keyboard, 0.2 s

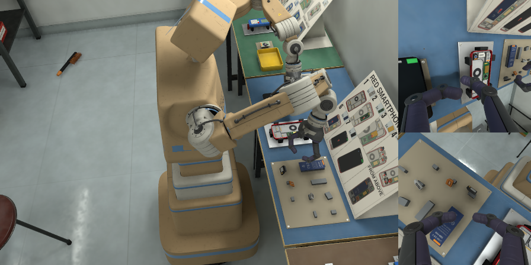R 260 1140 815, -32 91 -28, -65 0 76, 27, tips 0 -22 130, 0 21 131. L 280 1129 1049, 4 88 -47, 8 -47 -88, 0, tips 0 0 146, 0 -11 109. Base. Camera 1201, -7 77 64, 100 9 0

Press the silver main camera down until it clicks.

R> a18 f2 s45 k4 e18 j7 L> d17 f1 s46
